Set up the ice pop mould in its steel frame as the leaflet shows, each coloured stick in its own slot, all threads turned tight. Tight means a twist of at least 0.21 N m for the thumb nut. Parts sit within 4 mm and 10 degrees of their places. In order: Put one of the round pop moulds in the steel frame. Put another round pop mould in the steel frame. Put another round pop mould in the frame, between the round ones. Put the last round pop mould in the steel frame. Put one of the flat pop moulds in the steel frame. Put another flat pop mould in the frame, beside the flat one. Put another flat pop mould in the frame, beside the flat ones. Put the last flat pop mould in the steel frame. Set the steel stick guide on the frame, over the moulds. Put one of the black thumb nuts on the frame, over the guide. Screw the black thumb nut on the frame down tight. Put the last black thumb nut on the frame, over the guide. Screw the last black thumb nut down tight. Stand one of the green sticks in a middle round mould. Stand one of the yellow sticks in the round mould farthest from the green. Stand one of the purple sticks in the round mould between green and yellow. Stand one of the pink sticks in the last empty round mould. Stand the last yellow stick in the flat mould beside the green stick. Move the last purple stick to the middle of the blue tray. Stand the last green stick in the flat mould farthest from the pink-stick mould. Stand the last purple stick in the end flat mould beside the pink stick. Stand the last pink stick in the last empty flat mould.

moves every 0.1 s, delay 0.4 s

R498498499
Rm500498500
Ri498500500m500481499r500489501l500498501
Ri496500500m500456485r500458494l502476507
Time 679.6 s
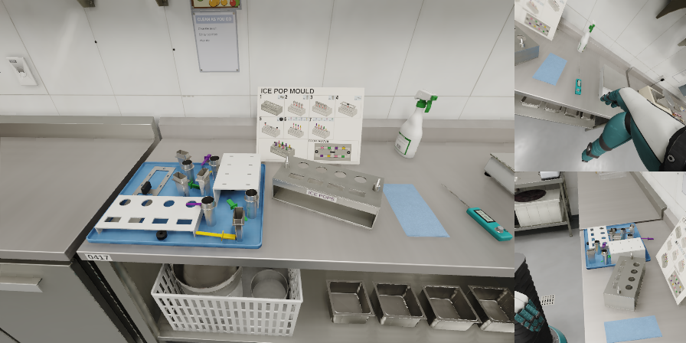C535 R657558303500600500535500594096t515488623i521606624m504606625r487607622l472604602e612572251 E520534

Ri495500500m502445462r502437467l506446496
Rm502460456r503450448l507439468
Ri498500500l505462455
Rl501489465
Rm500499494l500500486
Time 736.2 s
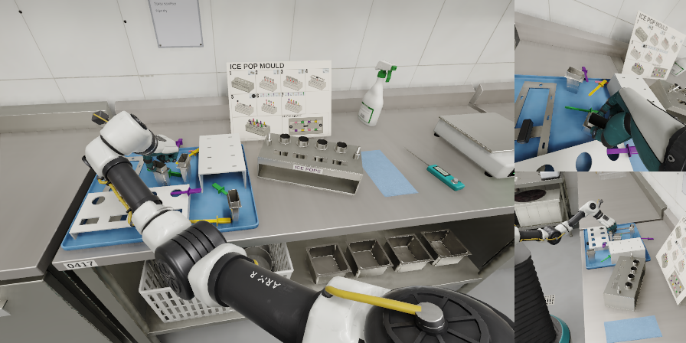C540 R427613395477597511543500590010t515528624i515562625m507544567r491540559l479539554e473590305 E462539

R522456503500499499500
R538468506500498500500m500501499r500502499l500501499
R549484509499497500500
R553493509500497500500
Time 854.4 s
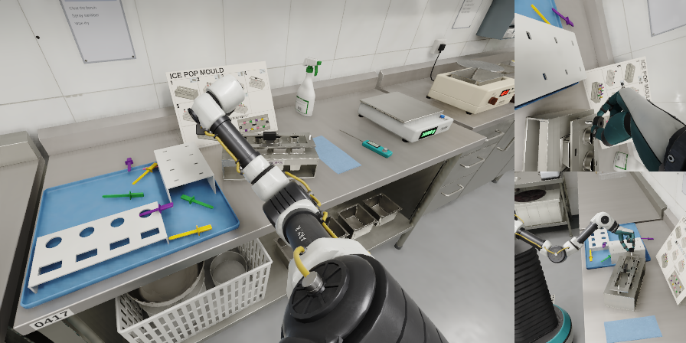C539 R475601428532587538423500564010t515530624i515565625m507545562r490543556l478542551e519596338 E443538

hold
hold
hold
hold
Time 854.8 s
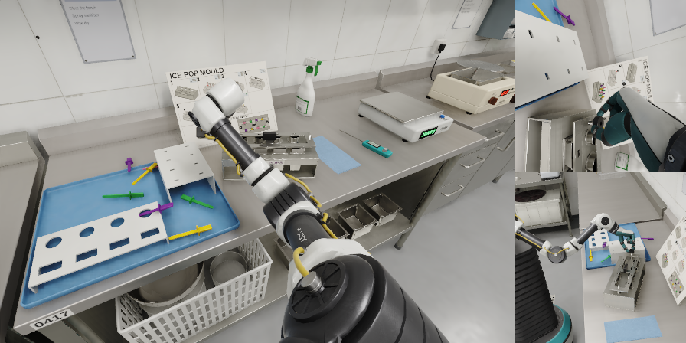C539 R475603429532587538423500564010t515530624i515565625m507545562r490543556l478542551e519596338 E443538

hold
R501503498
R501507498t500508498i501491498
R500505498t500503499i500497499
Rt500499500i500501500
Rt500497500i500503500
Rt500496500i500505500
Rt500493500i500507500m500499505r500498504l500499504
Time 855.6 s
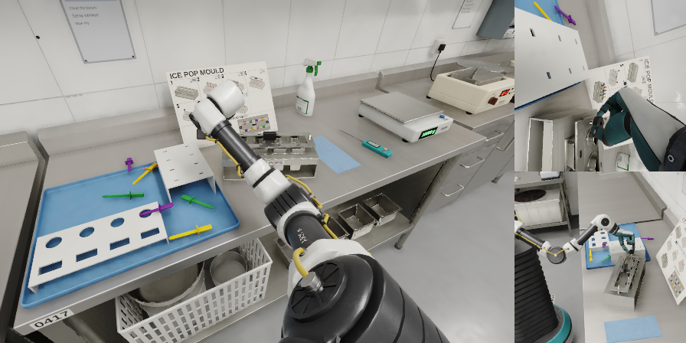C539 R475605428532587538423500564010t515530624i515565625m507545562r490543556l478542551e519597337 E443538

Ri500504500m500499506r500499504l500499503
Rm500500507r500498507l501498506
R501498499499500501500m500500506l500499503
R502497500494500505500m500500505r500500503l500500503
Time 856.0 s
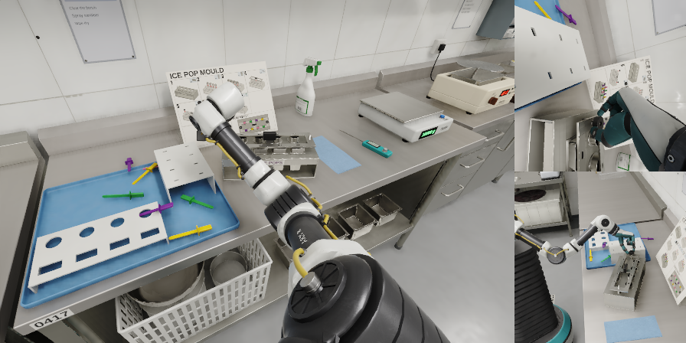C539 R475605428532587538423500564016t515526624i515569625m507545563r490543556l478542551e519597337 E443538

R504496502488500511500m500499503r500500502l500500502
R505496504481500516500m500500502r500500502l501499502
R506496505477500519500l501500501
R505496504479500517500r500500501l501500501
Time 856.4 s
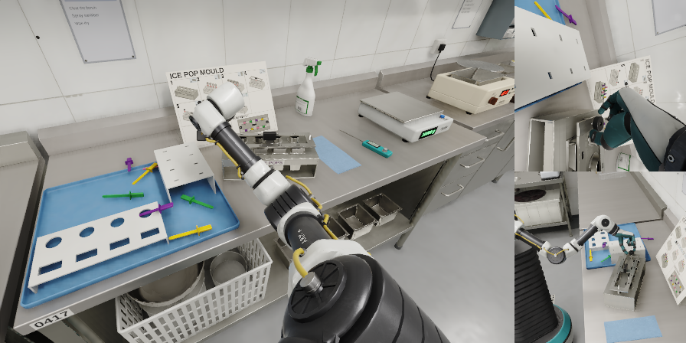C539 R475605428531588537423500564022t515521624i515572625m507544571r490540563l478539557e520596338 E443538

R504496502484500513500t500503500i500497500r500500501
R502497500492500508500t500504500
Rt500503500
Rt500503500i500497500
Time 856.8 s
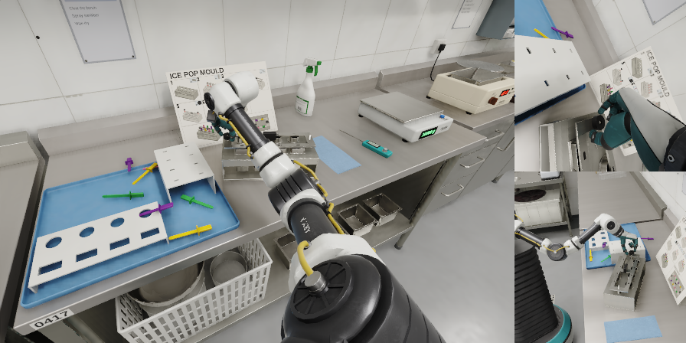C539 R476605430509599511423501564022t515521624i515572625m507544574r490541565l479539559e520585343 E443538

R500498497t500499500i500501500
R496498493t500503499i500496499r500500499
R493498488t500499500i499500500r500499500
R500498485i500500501
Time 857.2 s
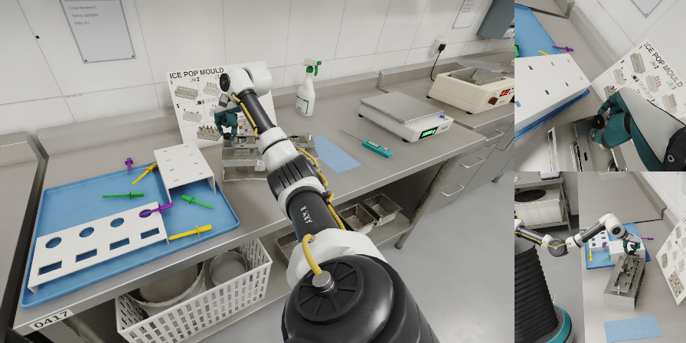C539 R476605430500600500423500564017t515525624i515569625m507544574r490541566l479539559e520582344 E443538

R509498487t500499501i500501501r500500501
R511497496
R508497505
R508498509
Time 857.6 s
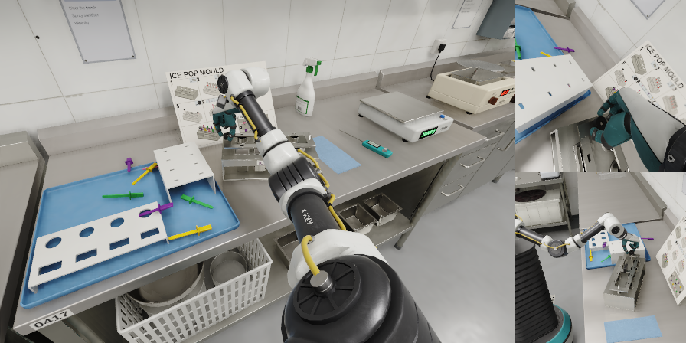C539 R474605427500600500423500564015t515526624i515568625m507544574r490540566l479539559e524585343 E443538

R510498510500501499500i499497499
R513498509i499494498
R513498508i499491498
R501498512i500489498
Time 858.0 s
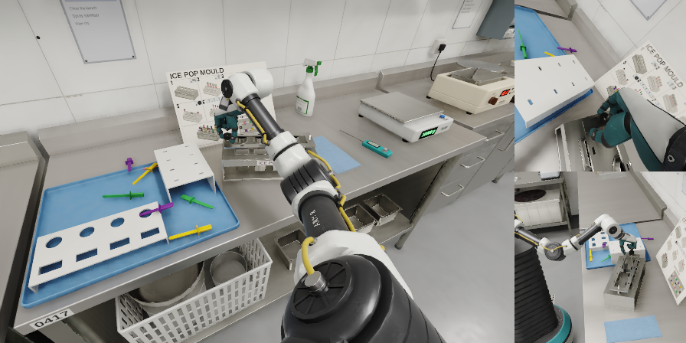C539 R477605427500600500423500563018t515525625i516572626m507544574r490540566l479539559e526584344 E443538

R485498515i501489498
R479497506i501496500
R485497493i500502501
R491498488i500503501
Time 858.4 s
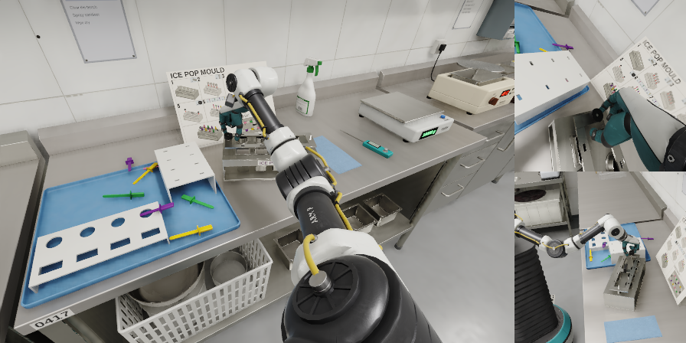C539 R481605431500600500423500564019t515525625i514573625m507544574r490540566l479539559e521580345 E443538

R492498487i500503500
R489498488t507505499
R488499488t508507499
R500499485500500501500t507509498
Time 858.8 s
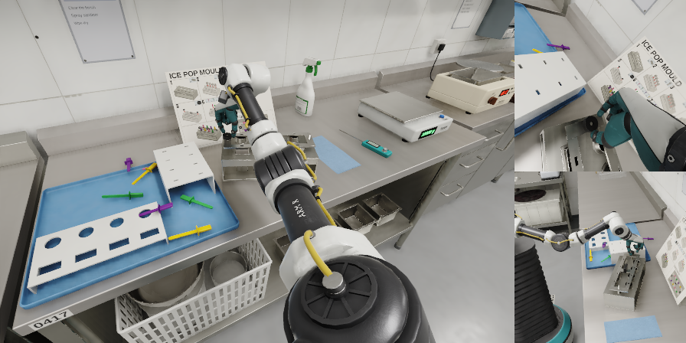C539 R476605434501600500423501564018t511522625i515566625m507544574r490540566l479539559e513578345 E443538

R515499481t504510498
R519498489t500502500
R513497500t498498501
R508498508t497497501
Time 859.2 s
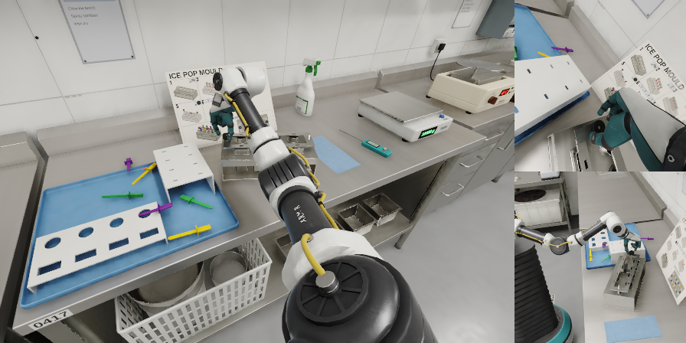C539 R472605429500600500423500564020t516522625i515569625m507544574r490540566l479539559e518584344 E443538

R509498510i499496500
R512498508
R513498507i499492499
R503498512i499490499
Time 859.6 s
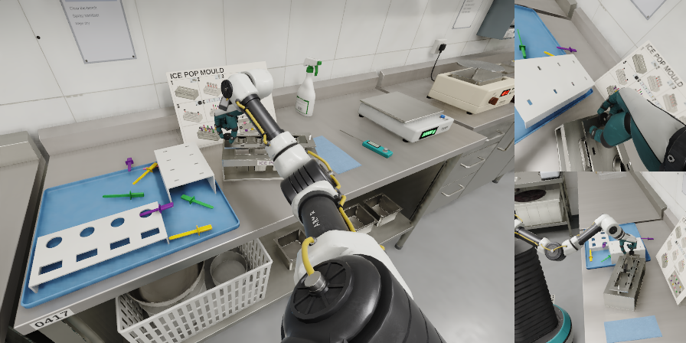C539 R477605426500600500423500564016t517527624i516572625m507544574r490540566l479539559e526584343 E443538

R486498516i500488498
R479498507i500494499
R484498494i500501500
R491498488i500504501
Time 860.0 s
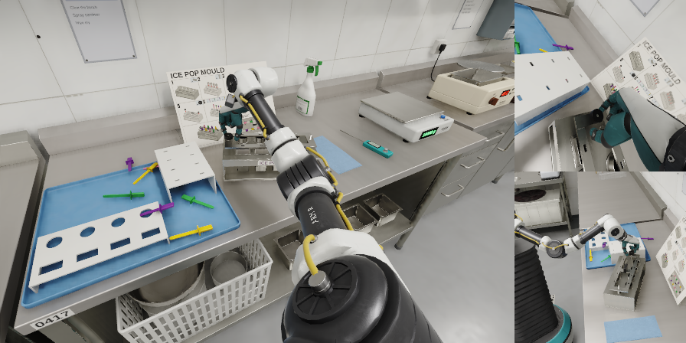C539 R481605431500600500423500564019t515525624i514574626m507544574r490540566l479539559e522581345 E443538

R492498487t505503500
R489498488t507505500i500502500
R488499489t508507500
R498499485t508509499
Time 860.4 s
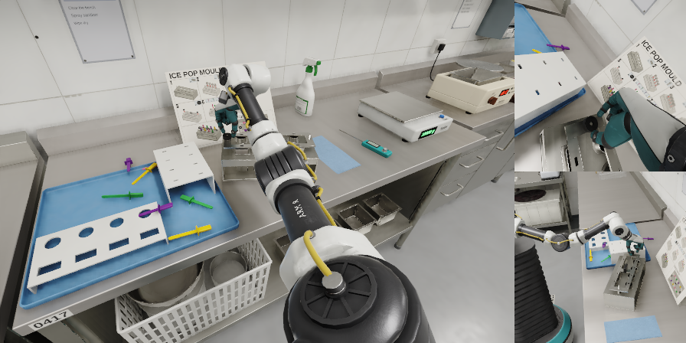C539 R476605433500600500423500564019t510521624i515566625m507544574r490540566l479539559e514580345 E443538

R514499481t505510499
R520498488t500504499
R514498499t497499500
R508498507t497497500
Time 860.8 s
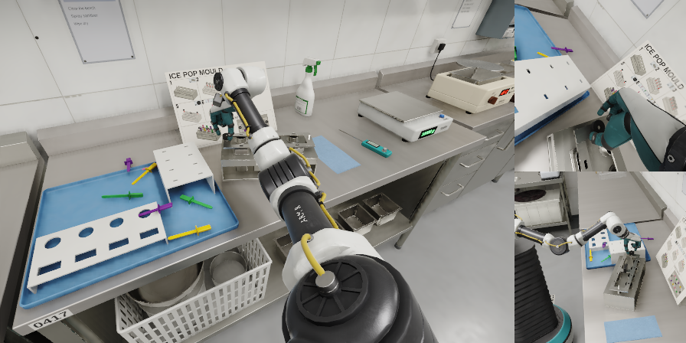C539 R472605430500600500423500564021t516521625i515569625m507544574r490540566l479539559e517584344 E443538

R509498510i499496499
R512498509t499498500i499494499
R514498507i499492499
R504498511i500490499
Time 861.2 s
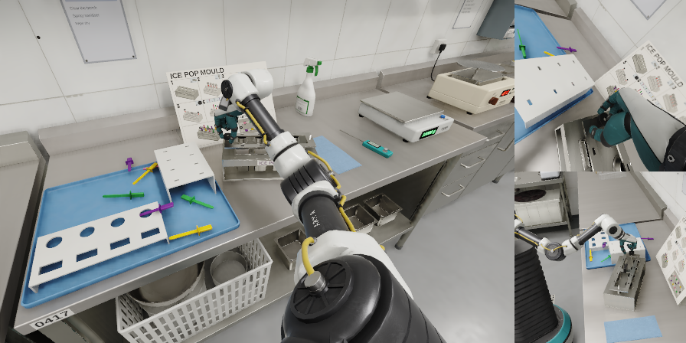C539 R477605427500600500423500564017t517527624i516573626m507544574r490540566l479539559e526584344 E443538

R487498516i501489499
R478498508
R483498495i500501500
R491498488i500503500
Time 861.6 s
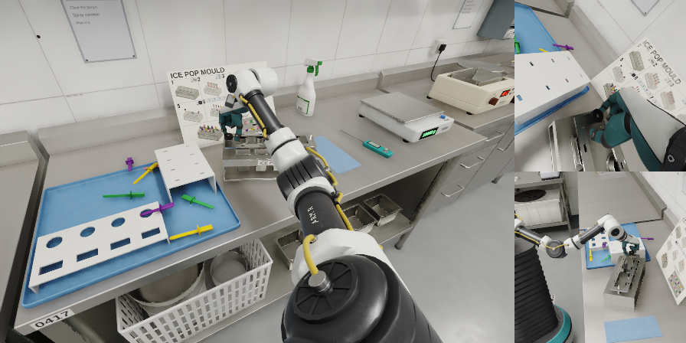C539 R481605431500600500423500564019t515525624i514574626m507544574r490540566l479539559e523581344 E443538

R492498487t505504500
R490498488t506506500i500502500
R488499489t507508500
R497499486t507510500
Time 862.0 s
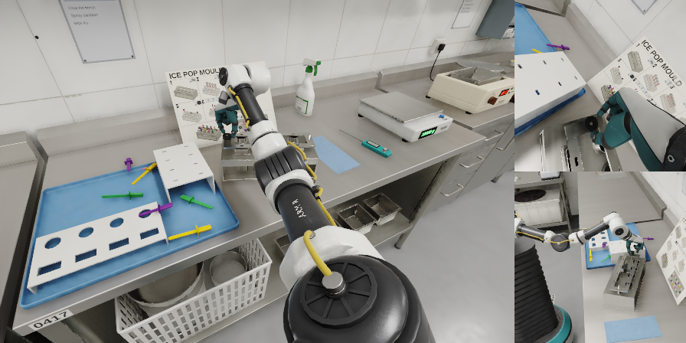C539 R476605434500600500423500564019t510521624i515566625m507544574r490540566l479539559e514580345 E443538

R513499481t505510499
R520498486t501504499
R515498498t498498500
R508498507
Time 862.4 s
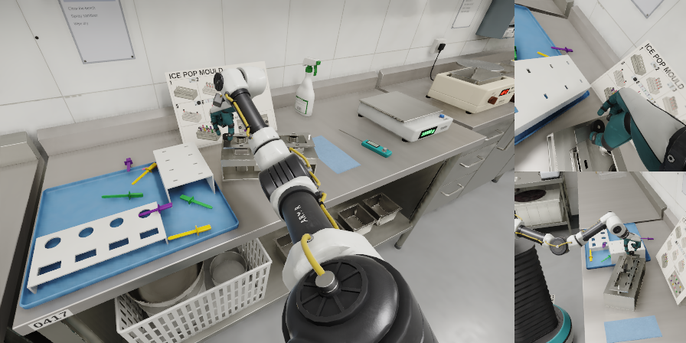C539 R472605430500600500423500564021t515521625i515569625m507544574r490540566l479539559e517584344 E443538

R508498510t498497500i499497500
R512498509i499495500
R514498507i499493499
R505499511i499490499
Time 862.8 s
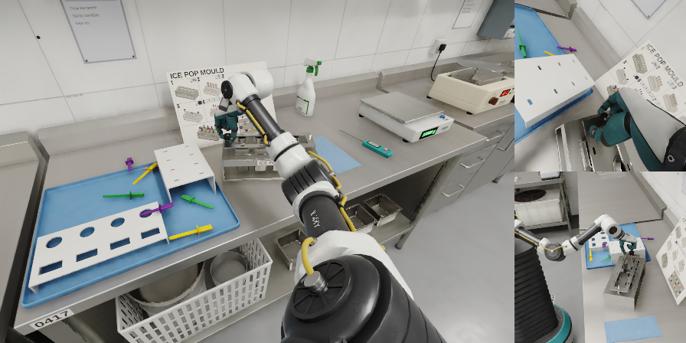C539 R477605427500600500423500564016t517527624i516572626m507544574r490540566l479539559e526584344 E443538

R489499516i500488498
R481498512i501492498
R486497503i500501500
Ri500504501
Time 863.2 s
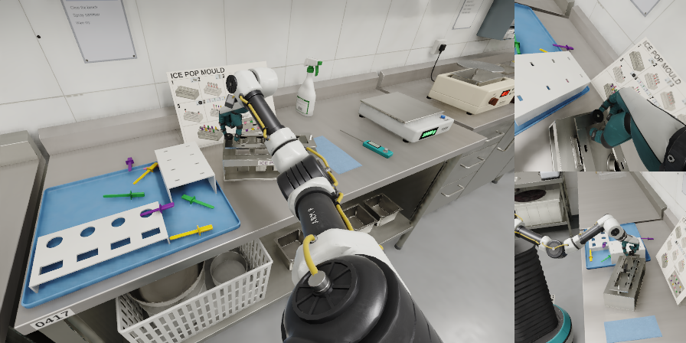C539 R481605431500600500423500564020t516525624i514575626m507544574r490540566l479539559e523581344 E443538

hold
Rt502505500
R497498495t502505500
R495498490t502505500
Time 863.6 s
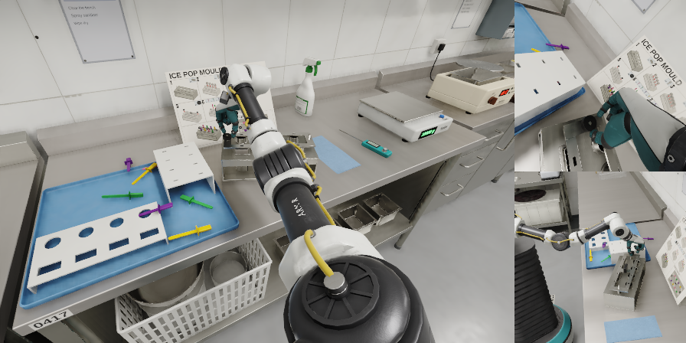C539 R476605435500600500423500564019t514521624i515566625m507544574r490540566l479539559e512576346 E443538

R493498487t504506500
R492498487t507506500
R489498487t508508499
R487499488t509510499
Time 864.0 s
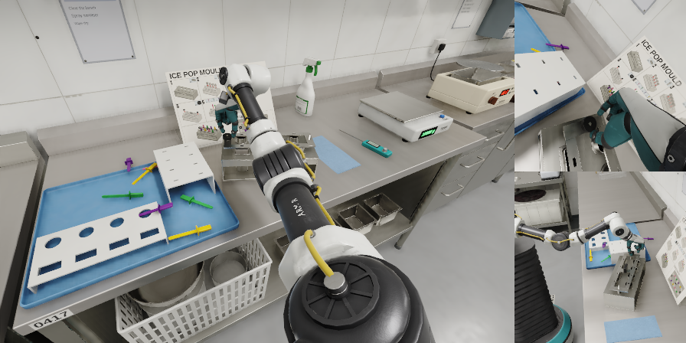C539 R476605435500600500423500564020t512522625i515568626m507544574r490540566l479539559e513578345 E443538

R496499487t508512498
R513499483t505511498
R521499486t500503499
R516498497t497496501
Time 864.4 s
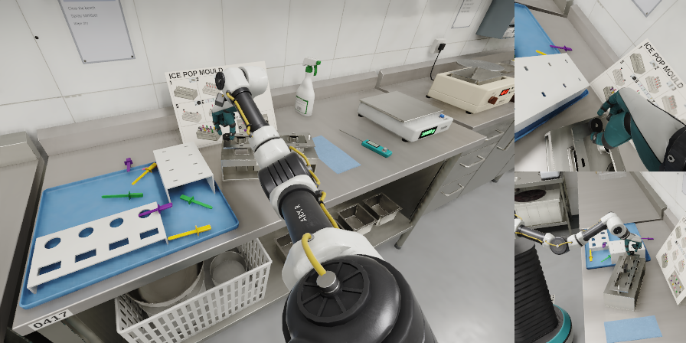C539 R473605431500600500423500564022t513519625i515568626m507544574r490540566l479539559e515583344 E443538

R509497506t496495501
R508498509
R511498509t498498500i499495499
R514498507i499493499
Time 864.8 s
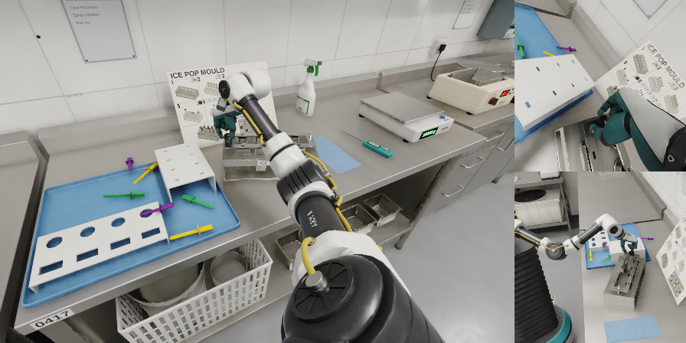C539 R477605426500600500423500564013t519530623i515571626m507544574r490540566l479539559e527585343 E443538

R507498510i499491498
R492498516i500489498
R481497510i500492498
R482497497i500499500
